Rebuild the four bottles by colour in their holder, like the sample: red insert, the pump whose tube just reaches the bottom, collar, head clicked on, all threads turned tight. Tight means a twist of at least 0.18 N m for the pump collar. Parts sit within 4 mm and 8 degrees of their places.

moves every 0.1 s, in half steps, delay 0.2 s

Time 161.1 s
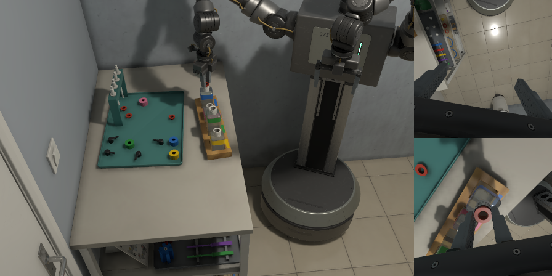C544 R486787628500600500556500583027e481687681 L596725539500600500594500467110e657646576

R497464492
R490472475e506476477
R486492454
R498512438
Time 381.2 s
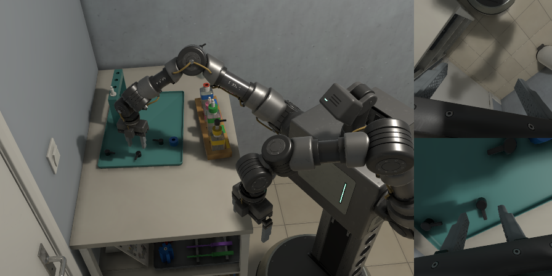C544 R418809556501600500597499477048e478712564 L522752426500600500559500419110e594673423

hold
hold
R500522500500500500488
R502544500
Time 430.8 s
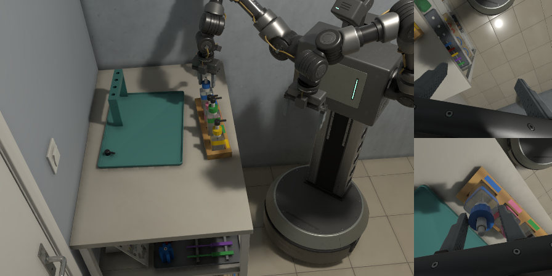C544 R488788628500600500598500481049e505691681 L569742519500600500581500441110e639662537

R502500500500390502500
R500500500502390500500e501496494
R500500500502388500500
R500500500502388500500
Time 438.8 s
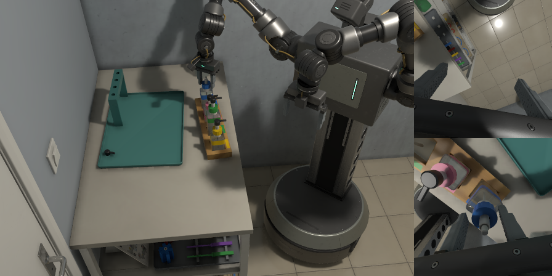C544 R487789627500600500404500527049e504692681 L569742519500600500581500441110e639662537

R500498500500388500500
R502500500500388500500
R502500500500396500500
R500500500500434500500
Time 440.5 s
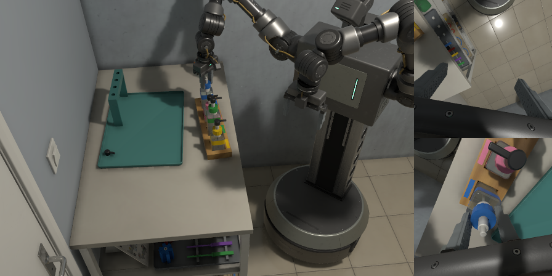C544 R487789628500600500430500429037e504693682 L569742519500600500581500441110e639662537

R498504500500610500500e501494494
R500504500500610500500
R500504500500614500500
R500504502500612500500
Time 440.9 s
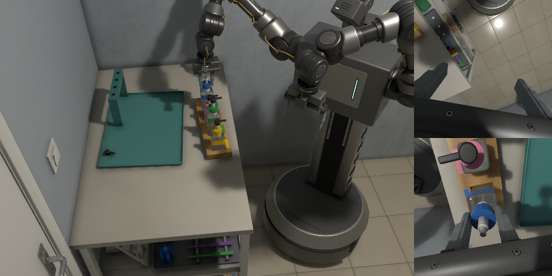C544 R487789627500600500400500501037e504692681 L569742519500600500581500441110e639662537

R500504502500612500500
R502504502500612500500
R502504502500610500500
R502504502500612498500
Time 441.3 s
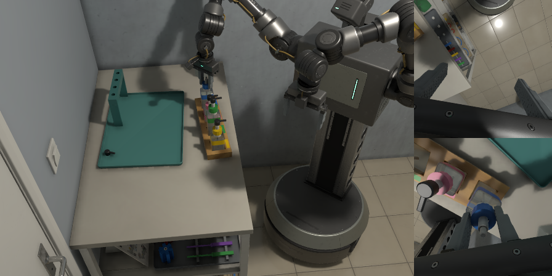C544 R487789627500600500435500576037e504692681 L569742519500600500581500441110e639662537

R502504502500612498500
R502504500500612500500e502496496
R502504500500612500500
R502504500500612498500
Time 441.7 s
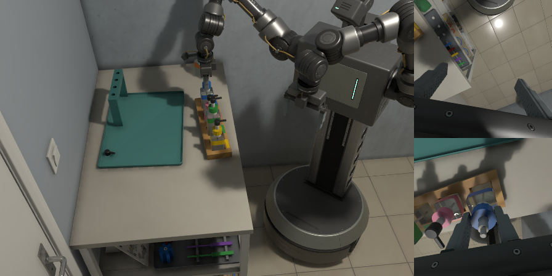C544 R487789628500600500503500600037e504692681 L569742519500600500581500441110e639662537

R502504500498614498500
R502504500498612500500
R504504500500610500500
R502504500500612500500
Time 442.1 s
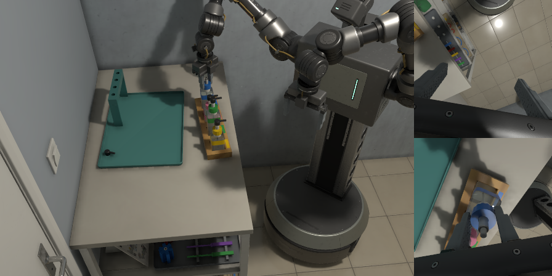C544 R487789628500600500583500556037e505692681 L569742519500600500581500441110e639663537

R502504500500612500500e500496496
R502504500498612498500
R502504500498612500500
R502504498500612500500
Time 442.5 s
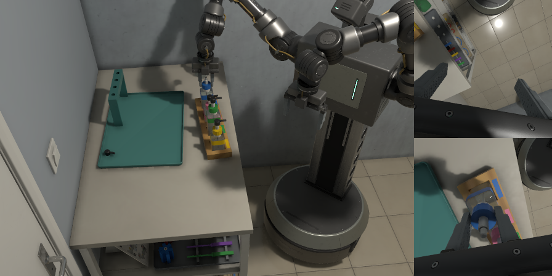C544 R487789628499600500597501475037e505691681 L569742519500600500581500441110e639663537

R502502498500604498500
R500502498498566498500
R500502500498524500500
hold
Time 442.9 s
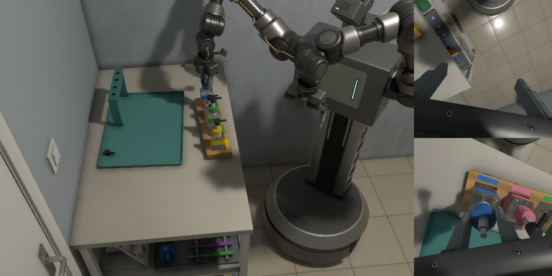C544 R487789628500600500552501414037e505691681 L569742519500600500581500441110e639663537

hold
R500502498500500498512
hold
hold
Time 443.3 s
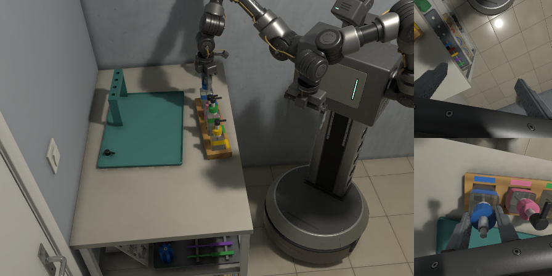C544 R487789628500600500548500412037e505691681 L569742519500600500581500441110e639663537

hold
hold
hold
R500502500500498500500
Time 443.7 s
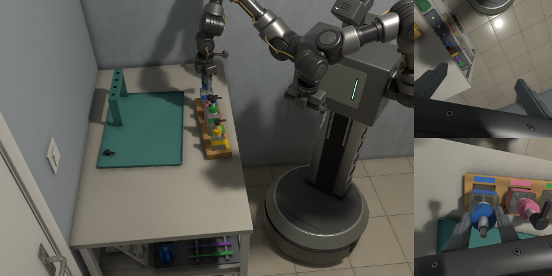C544 R487789628500600500547500412044e505691681 L569742519500600500581500441110e639663537

hold
R502500500500492500500
R502498500500454500500
R500498500500412500500e500496498
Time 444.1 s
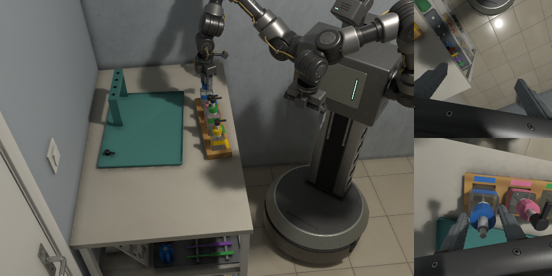C544 R487790628500600500550500413049e505691681 L569742519500600500581500441110e639663537

R498500498500392500500
R498500498500390500500
R498500500500390500500
R498498500500388500500
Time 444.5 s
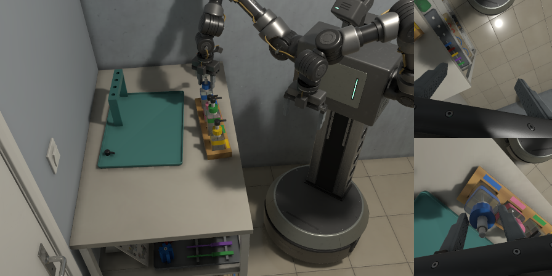C544 R487790628500600500595500469049e504691681 L569742519500600500581500441110e639662537

R500498500500388500500
R502500500500390502500
R502500500500388502500e504496496
R500500500502388500500
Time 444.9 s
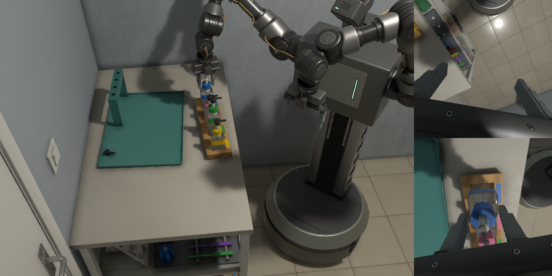C544 R487789628500600499586500551049e504692681 L569742519500600500581500441110e639662537

R500500500502388500500
R500500500500388500500
R500500500500390500500
R500500500500390500500
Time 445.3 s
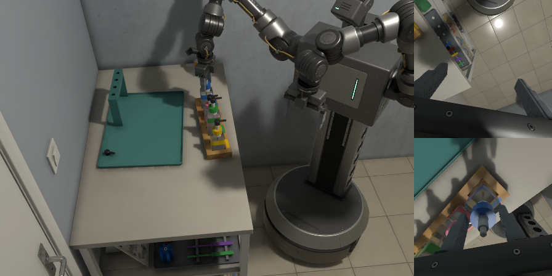C544 R487789628500600500520500598049e504692681 L569742519500600500581500441110e639662537

R500500500500388500500
R500498500500388500500
R502500500500388500500
R502500500500388500500
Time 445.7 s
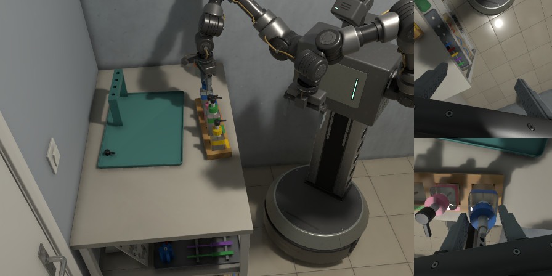C544 R487789628500600500449500586049e504692681 L569742519500600500581500441110e639662537

R500500500500388502500
R500498500500388502500e504494496
R500498498502388500500
R500500500502388500500
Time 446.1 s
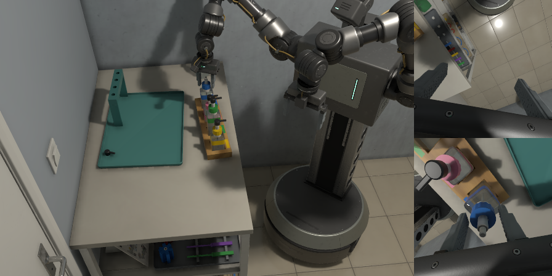C544 R487789628500600500400500509049e504692682 L569742519500600500581500441110e639662537

R500500500500388500500
R500500500500396500500
R500500500500434500500
hold
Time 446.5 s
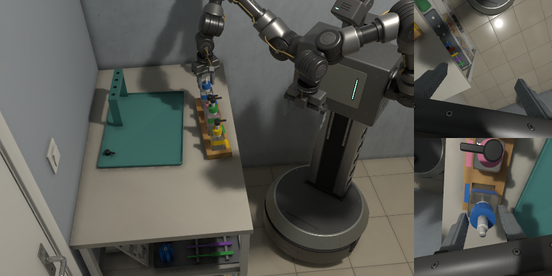C544 R487789628500600500426500433049e504693682 L569742519500600500581500441110e639662537

hold
R502500500500500500500
hold
R500500500500500500484
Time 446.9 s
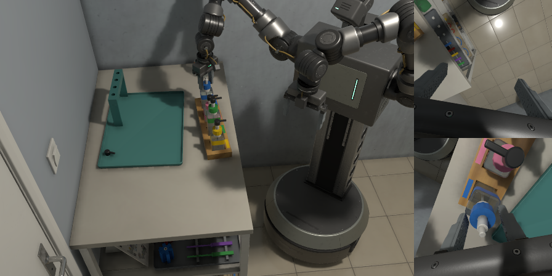C544 R487789628500600500432500426049e504693682 L569742519500600500581500441110e639662537

hold
hold
hold
hold
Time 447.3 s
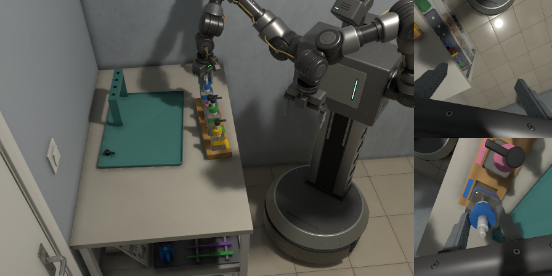C544 R487790628500600500432500426037e504693682 L569742519500600500581500441110e639662537

hold
R500500500500508500500
R500500500500546500500
R500502500500586500500
R500502500500604500500
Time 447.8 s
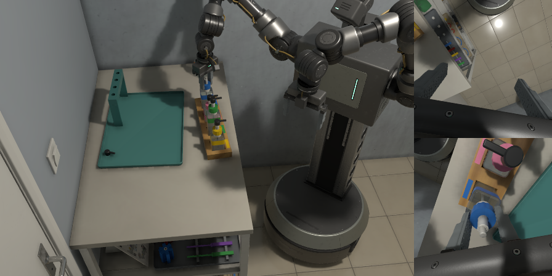C544 R487790628500600500422500437037e504693682 L569742519500600500581500441110e639662537

R500502500500608500500
R500502500500608500500
R500502500498608500500
R500502500498608500500e502496498
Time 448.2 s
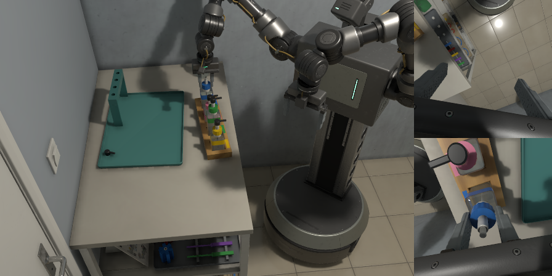C544 R487790628500600500401500512037e503693681 L569742519500600500581500441110e639662537

R500502500500608500500
R500502500500608500500
R502502500500608500500
R502502500498610500500
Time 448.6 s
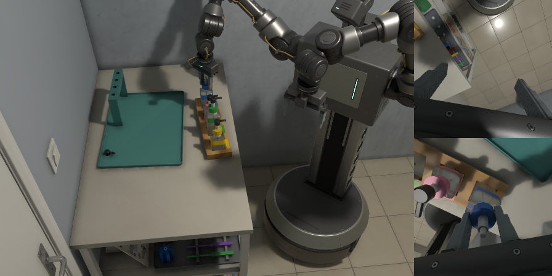C544 R487790628500600500440499580037e504692681 L569742519500600500581500441110e639662537

R500502500498608500500
R500502500498608500500
R500502500498608500500
R500502500498610500500
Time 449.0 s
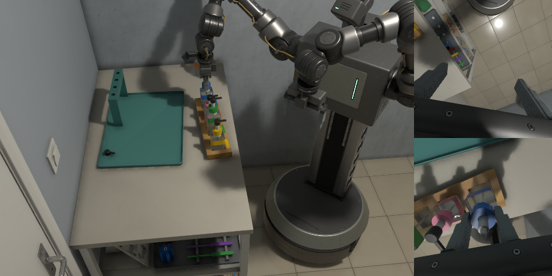C544 R487790628500600500518500598037e504692681 L569742519500600500581500441110e639662537

R500502500498610500500
R500502498500608500500e500496496
R500502498500606500500
R500502500498600500500
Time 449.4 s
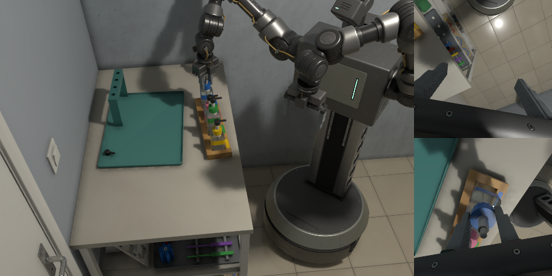C544 R487790628500600500578500562037e504692681 L569742519500600500581500441110e639662537

R500502500498594500500
R500504500500590500500
R502504498500590502500e500496496
R502504500500588502500
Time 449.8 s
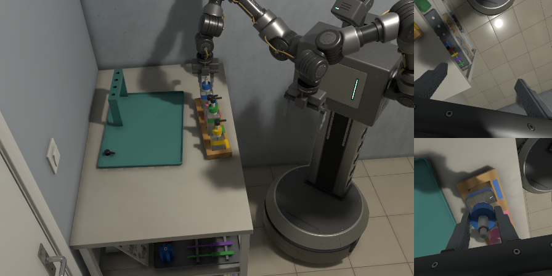C544 R487790628500600500600500492037e504692681 L569742519500600500581500441110e639662537

R500506500500590500500
R500504500498592498500
R500504500498586500500
R500504500500554500500
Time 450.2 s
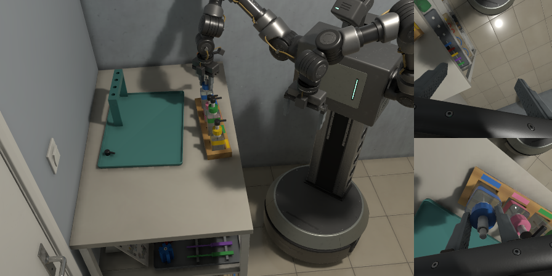C544 R487791628500600500568500427038e504692680 L569742519500600500581500441110e639662537

hold
hold
hold
R500502500500502500512
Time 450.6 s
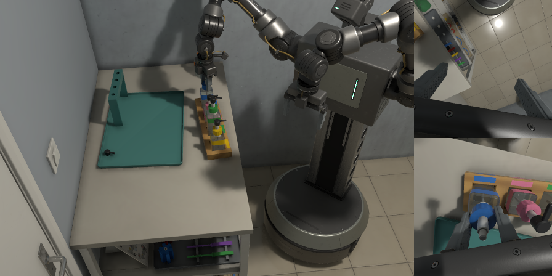C544 R487791628500600500550500413037e504692680 L569742519500600500581500441110e639662537

hold
hold
hold
R500494500
R502476500
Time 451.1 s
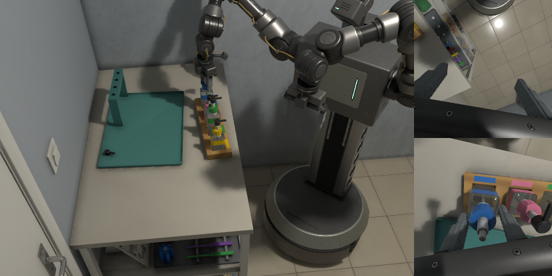C544 R487791628500600500549500413049e504692680 L569742519500600500581500441110e639662537

R502452500
R502434500
R502426498
R500434498
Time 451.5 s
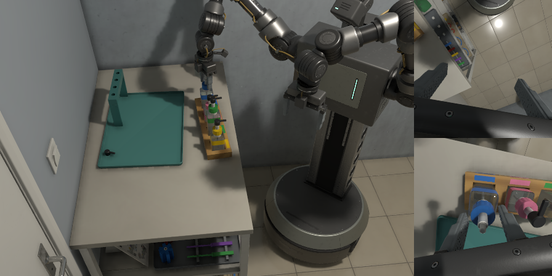C544 R487784628500600500549500413049e509687681 L569742519500600500581500441110e639662537

R500450500
R500472500e512492503
R500492500
hold
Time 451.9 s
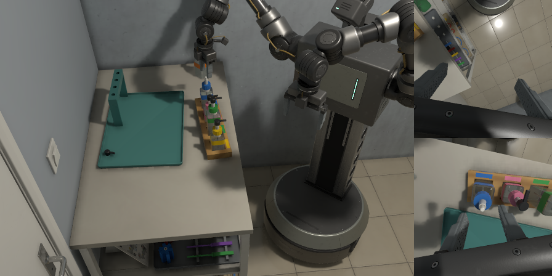C544 R487772628500600500549500413049e515682682 L569742519500600500581500441110e639662537

hold
R500500500 B501500501
B507500508
B520500521
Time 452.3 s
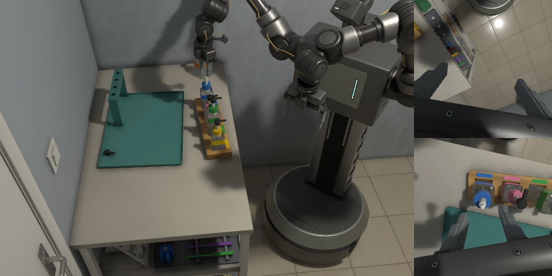C544 R487771628500600500549500413049e515682682 L569742519500600500581500441110e639662537

L499502494 B535501536
R495504485 B546502548
R496502483 B554503557
B559503561
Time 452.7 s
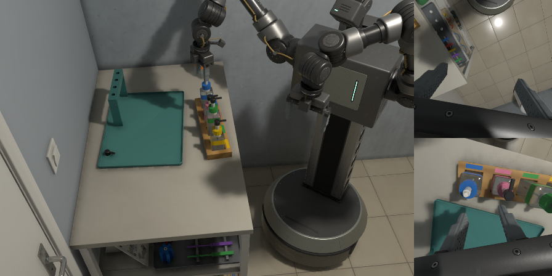C544 R481771609500600499555500417049e501682659 L571741507500600499585500448110e639662527

B558503559
L506498505 B556503557
B548502550
B537502539
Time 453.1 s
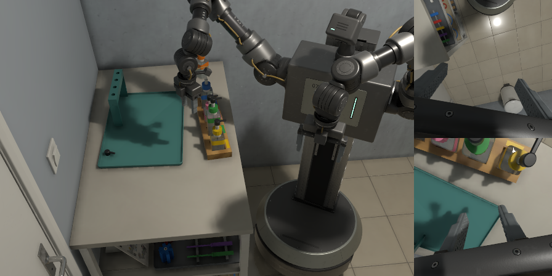C544 R471771557500600500570500428049e482682612 L579742474500600500593500464110e642662508

B525501527
R503498510 B511501511
R501498514 L501494512
hold
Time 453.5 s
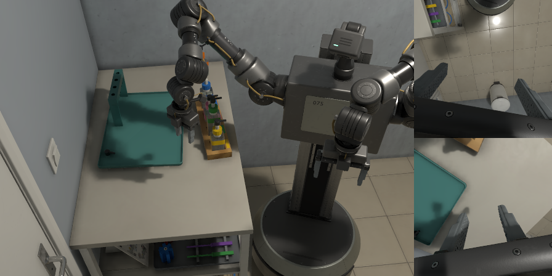C544 R470771528500600501577500436049e477682590 L586743456500600501597500474110e645662500

hold
hold
hold
hold
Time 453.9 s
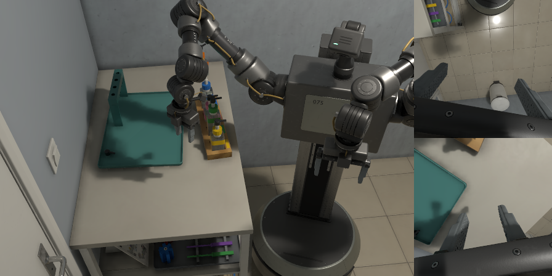C544 R470771530500600500577500436049e477682590 L586741458500600500597500474110e644662500

L500498504
hold
hold
R496478500500502500488e503500508 B500500500
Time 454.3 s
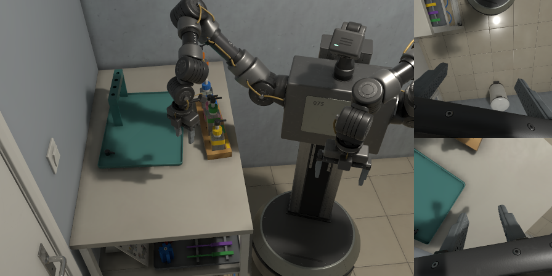C544 R470771530500600500577500436049e477682590 L586742457500600500597500474110e644662500

R488460503500504500500e509494511
R460480514500510500500
R433512525500516500500
R408538533500522500500
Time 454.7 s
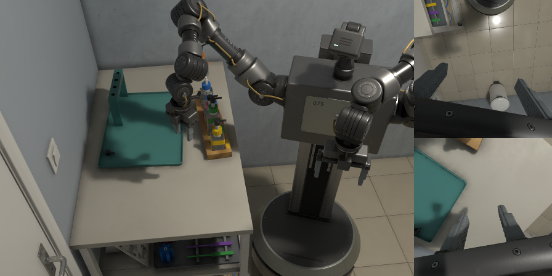C544 R468766530500600500575500434037e477682592 L586742457500600500597500474110e644662500

R392552535500528500500
R388556539500530500500
R387554541502530502500
R390552539502528502500
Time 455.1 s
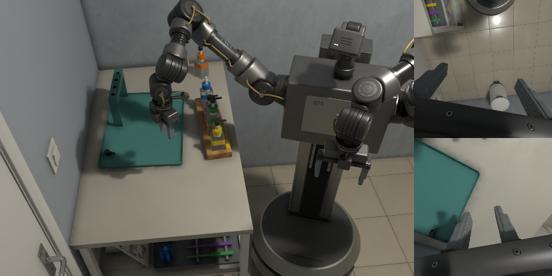C544 R447775537501600500562499422037e470691594 L586742457500600500597500474110e644662500

R385554541500530502500e466540479
R388556539500530502500
R386556539502528502500
R386556539502528502500
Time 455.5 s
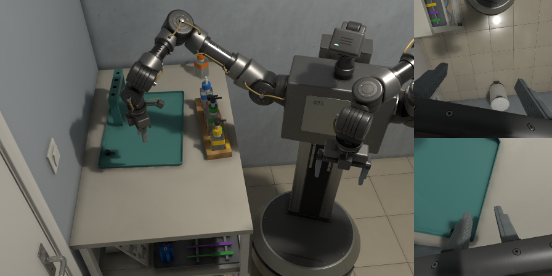C544 R423786546501600500543499410037e462700589 L586742457500600500597500474110e644662500

R388554539500530502500
R402548534500526502500
R415542530500522502500
R429542525502518502500
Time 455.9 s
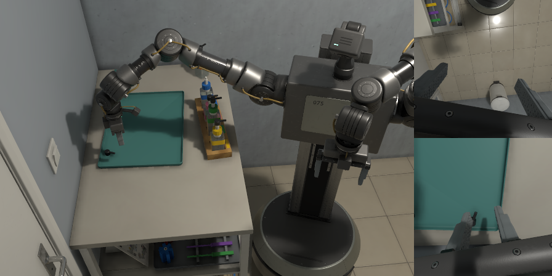C544 R399798554501600500523499403037e454713577 L586742457500600500597500474110e644662500

R452548515502512502500
R473544507500506502500
R490524503
R498506502
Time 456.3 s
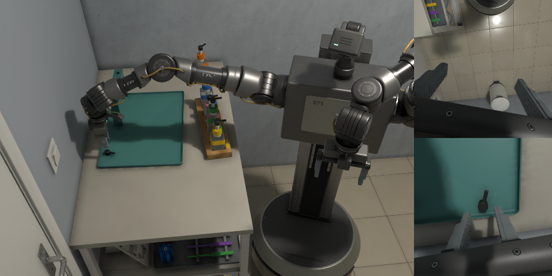C544 R386808559501600501512501401037e450725567 L586742457500600500597500474110e644662500

hold
hold
hold
hold
